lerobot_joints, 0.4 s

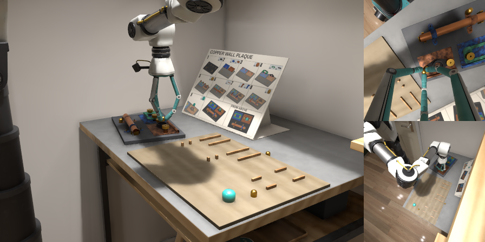R joints 74 38 -102 111 69 -75 64, 500 -107 73, 0 0 -100, 97 23 0, 8, tips 0 -11 198, 7 5 198, -10 5 198. Torso joints 479. Base. Camera -274 -927 406, 69 66 -29, 69 -73 -1
{"j1.pos": 73.6, "j2.pos": 37.7, "j3.pos": -101.9, "j4.pos": 111.0, "j5.pos": 69.0, "j6.pos": -75.3, "j7.pos": 64.1, "grip.pos": 5, "thumb_x.pos": 0.0, "thumb_y.pos": -10.7, "thumb_z.pos": 197.6, "index_x.pos": 7.4, "index_y.pos": 5.2, "index_z.pos": 197.9, "middle_x.pos": -10.3, "middle_y.pos": 5.4, "middle_z.pos": 198.2, "t1.pos": 478.9, "forward.pos": 0.0, "left.pos": 0.0, "turn_left.pos": 0.0}

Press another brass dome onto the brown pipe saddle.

{"j1.pos": 73.9, "j2.pos": 19.1, "j3.pos": -101.6, "j4.pos": 98.8, "j5.pos": 71.2, "j6.pos": -76.1, "j7.pos": 55.6, "grip.pos": 0, "thumb_x.pos": 0.0, "thumb_y.pos": 0.3, "thumb_z.pos": 194.6, "index_x.pos": -10.1, "index_y.pos": -1.7, "index_z.pos": 190.8, "middle_x.pos": 8.2, "middle_y.pos": -5.2, "middle_z.pos": 190.1, "t1.pos": 478.4, "forward.pos": -0.1, "left.pos": 0.1, "turn_left.pos": 0.0}
